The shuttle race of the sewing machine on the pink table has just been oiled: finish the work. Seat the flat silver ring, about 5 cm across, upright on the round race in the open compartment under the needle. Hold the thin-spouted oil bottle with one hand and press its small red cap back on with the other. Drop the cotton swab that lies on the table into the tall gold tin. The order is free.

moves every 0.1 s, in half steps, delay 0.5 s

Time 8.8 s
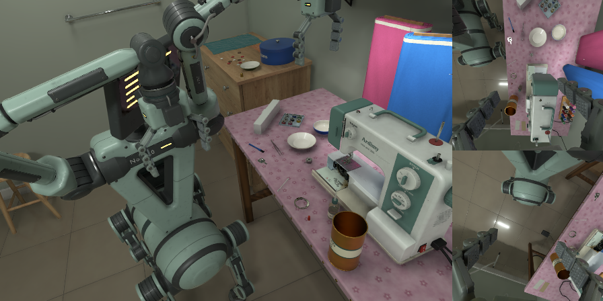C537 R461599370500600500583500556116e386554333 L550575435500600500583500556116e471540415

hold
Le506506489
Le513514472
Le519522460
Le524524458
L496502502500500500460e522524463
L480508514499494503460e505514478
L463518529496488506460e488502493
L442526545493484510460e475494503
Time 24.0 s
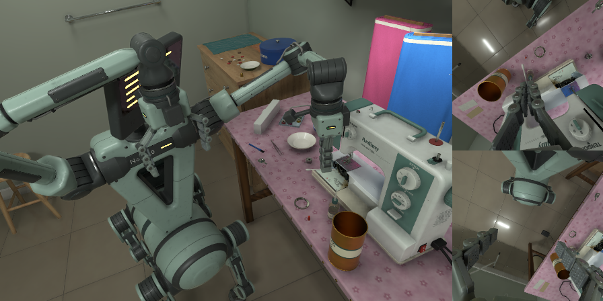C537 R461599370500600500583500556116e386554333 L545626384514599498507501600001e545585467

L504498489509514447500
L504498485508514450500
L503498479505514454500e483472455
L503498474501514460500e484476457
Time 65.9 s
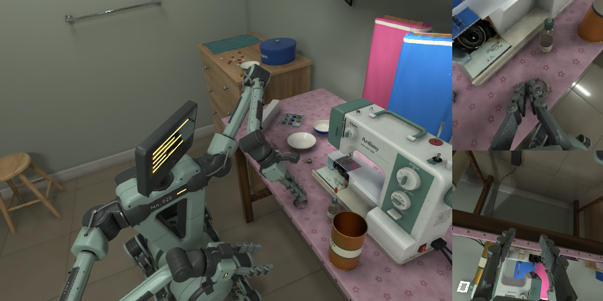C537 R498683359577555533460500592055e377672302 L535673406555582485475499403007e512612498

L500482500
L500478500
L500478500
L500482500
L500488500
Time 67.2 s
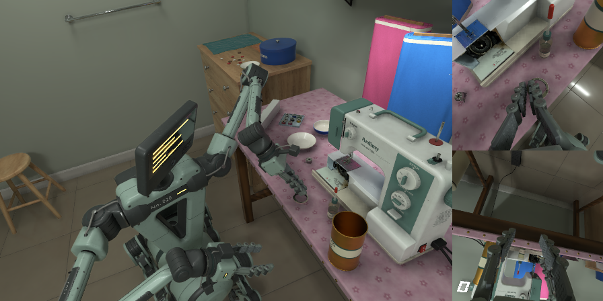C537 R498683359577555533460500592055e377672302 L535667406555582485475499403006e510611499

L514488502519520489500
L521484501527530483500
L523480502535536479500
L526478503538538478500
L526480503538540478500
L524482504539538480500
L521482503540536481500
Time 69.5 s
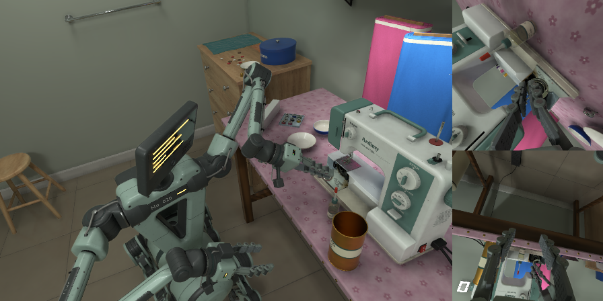C537 R498683359577555533460500592055e377672302 L554655408587549496458578547006e512609493

L510512502517508499500
L507510501511506499500
L505508502506504499500
L503504501504502500500
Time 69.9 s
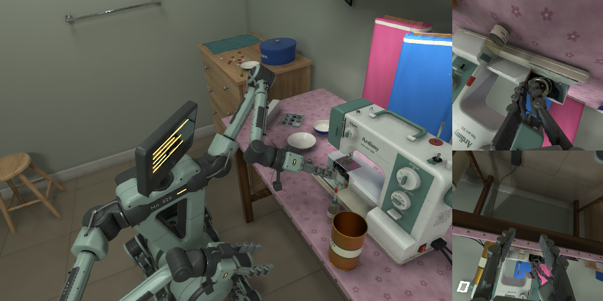C537 R498683359577555533460500592055e377672302 L557658408590544497476554581006e515610492

L500500500
hold
hold
hold
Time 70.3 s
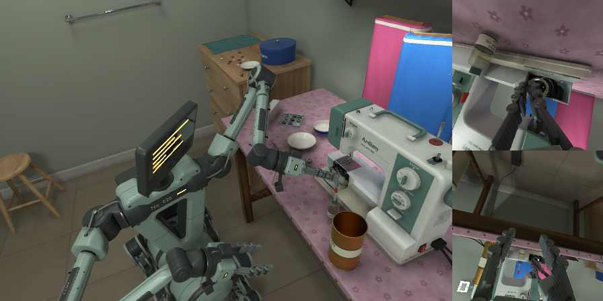C537 R498683359577555533460500592055e377672302 L559660409590544496481546587006e516611492

hold
L505504506501500502500
L510508513504500503500
L513508514504498503500
L512506512
L511504510
L511502508
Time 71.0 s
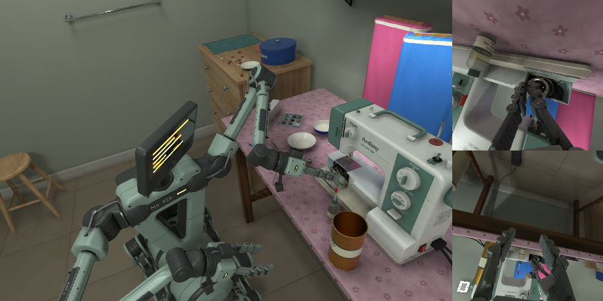C537 R498683359577555533460500592055e377672302 L559660409590544496481545587006e516611493

L511500506502500499500
L511500504
L505500502500502500500
hold
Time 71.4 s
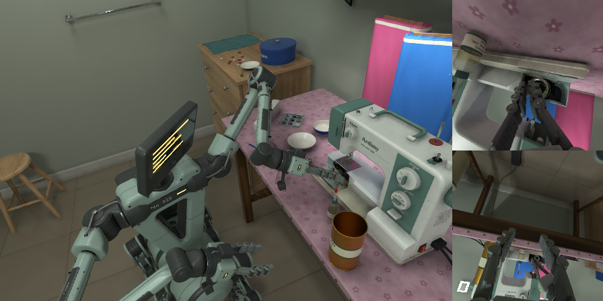C537 R498683359577555533460500592055e377672302 L562662412589546498480543588006e517614495

L500500500500500500500
hold
hold
L503500501
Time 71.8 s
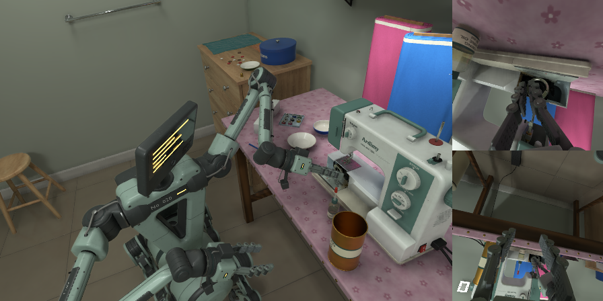C537 R498683359577555533460500592055e377672302 L564662413589545498480542588006e517615497

L505500502
L508500503
L508500503500502500500
L506498504
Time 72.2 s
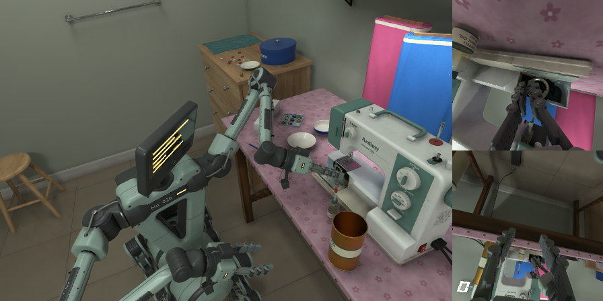C537 R498683359577555533460500592055e377672302 L564662413589545498481543588006e517615497

L504498505
L505500502500496500500
L505500502499494503500
L505500502500494504500
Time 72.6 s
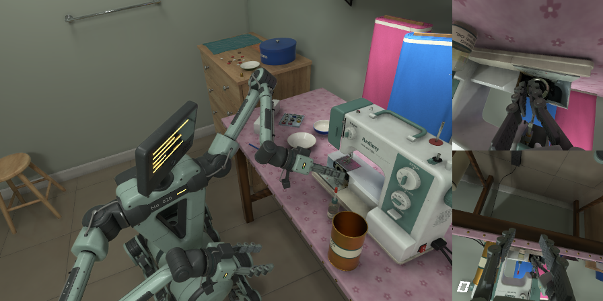C537 R498683359577555533460500592055e377672302 L565663413589546497481542588006e517617498

L505500502499496503500
L503500501499496503500
hold
hold
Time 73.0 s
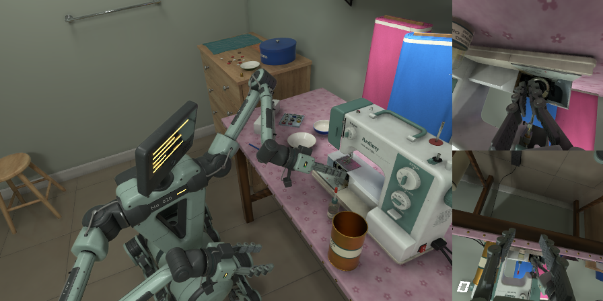C537 R498683359577555533460500592055e377672302 L566662414589546498480543588006e517617498

L504500503500500500510
L503500501500500500506
hold
hold
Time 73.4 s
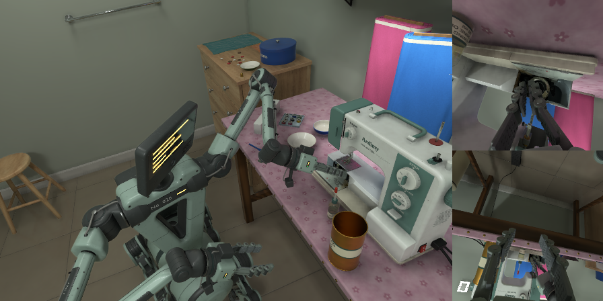C537 R498683359577555533460500592055e377672302 L567662414588548500476543587006e517616497

L501502502
L493502499
L485502496
hold
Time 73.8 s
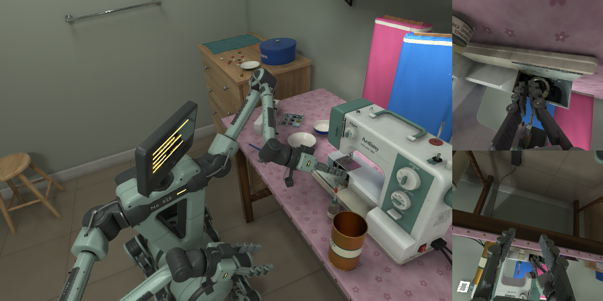C537 R498683359577555533460500592055e377672302 L567662414588548500476543587007e517616497

hold
hold
L499500498500500500488
hold
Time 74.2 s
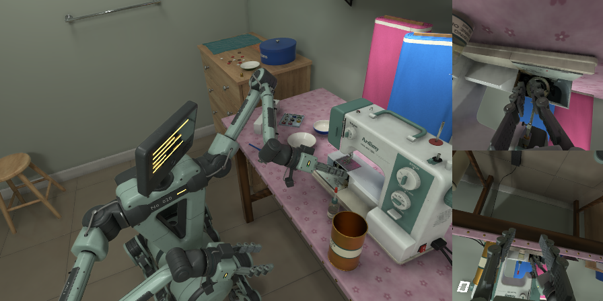C537 R498683359577555533460500592055e377672302 L566662414588548500476543587012e517615497

hold
hold
hold
hold
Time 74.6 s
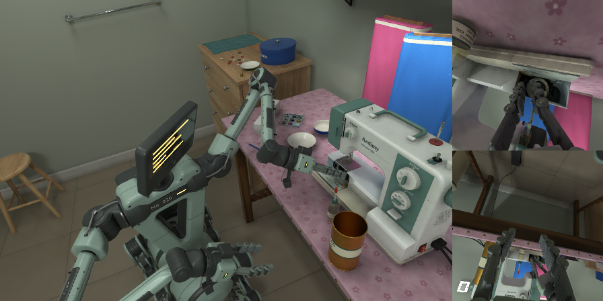C537 R498683359577555533460500592055e377672302 L565662414588548501476543587012e517615496

L503498501
L505498502
L506500504
L506502504
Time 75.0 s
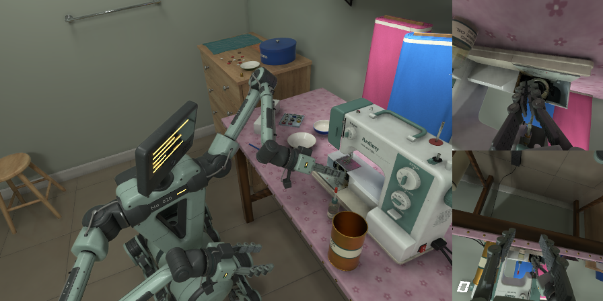C537 R498683359577555533460500592055e377672302 L565662413588548501476543587000e517615496

L508500503
L508500503
L505500502
hold
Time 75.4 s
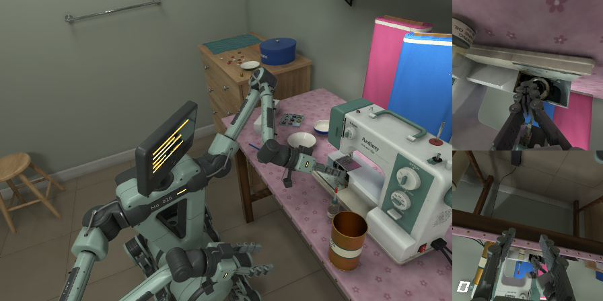C537 R498683359577555533460500592055e377672302 L566662414588548501476543587000e517615497

hold
L497500499
L489500496500500500524
L477500489500500500500
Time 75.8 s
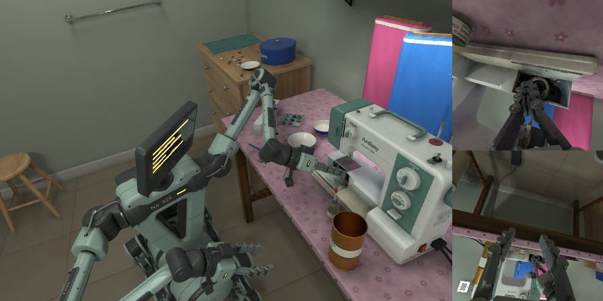C537 R498683359577554533460500592055e377672302 L567662414588548500476543587000e517616498

L469496486500498500500
L467488482500494500500
L467484478500490500500
L468482473500490500500e500466447
L468482475500490500500e510480451
L474486481500492500500e504482461
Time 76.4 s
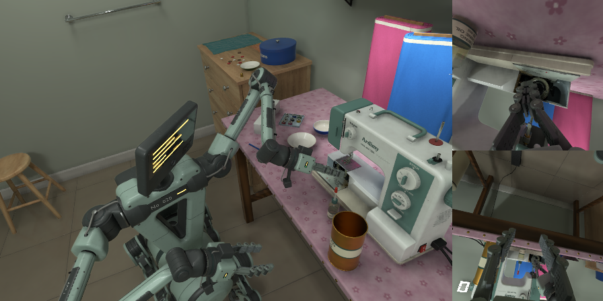C537 R498683359577555533460500592055e377672302 L563662413588548501476543587000e517613494

L479488483500494500500e494478468
L486490489500496500500
L489494492
L494498496500498500500
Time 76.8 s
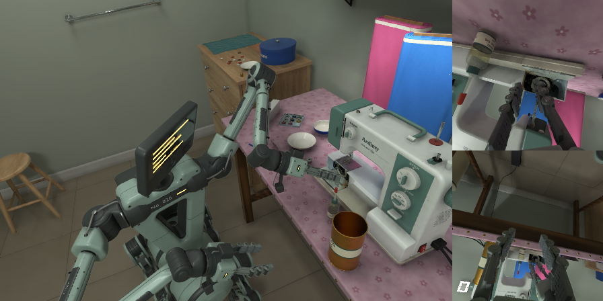C537 R498683359577555533460500592055e378672302 L556658408587548507470543585030e516605483

L496498497
hold
hold
hold
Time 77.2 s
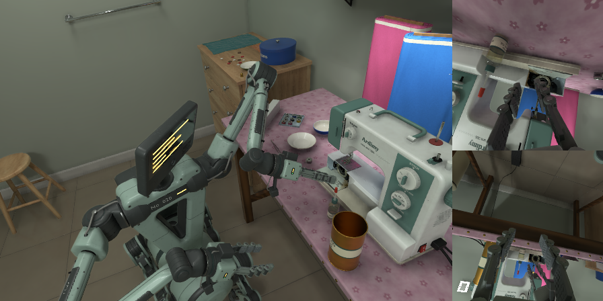C537 R498683359577555533460500592055e377672302 L552656405587548511466543584030e515601477

hold
hold
hold
hold
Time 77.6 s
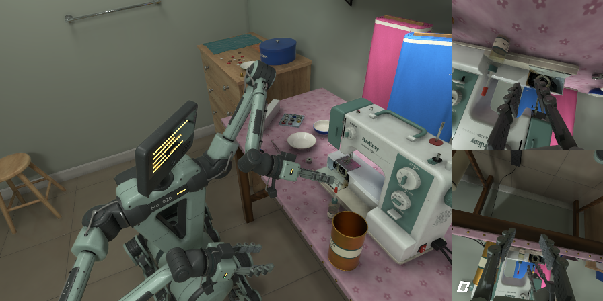C537 R498683359577555533460500592055e377672302 L551656404587548511466543584030e514601477

hold
hold
hold
hold
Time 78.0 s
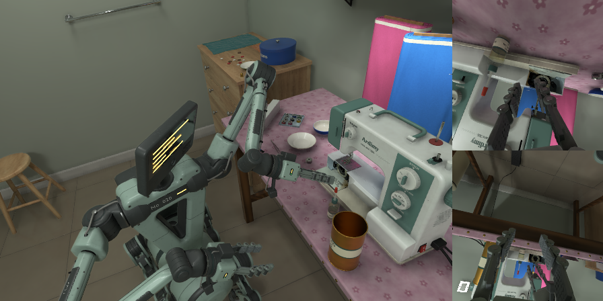C537 R498683359577555533460500592055e377672302 L551656404587548511466543584030e514601477

hold
hold
hold
hold
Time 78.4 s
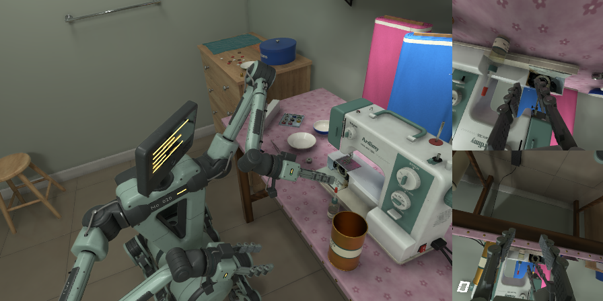C537 R498683359577555533460500592055e377672302 L551656404587548511466543584030e514601477

done
